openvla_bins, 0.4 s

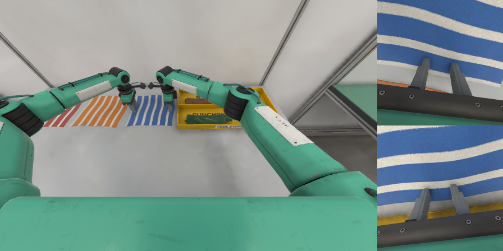R -111 -111 768, 0 61 79, -3 -79 61, 37. L -327 -106 763, 0 61 79, 5 79 -61, 36. Base. Head 0 52. Camera 1356, 0 -61 -79

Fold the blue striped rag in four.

128 130 131 128 128 128 85 128 131 131 128 128 128 84 128 128 128 128 128
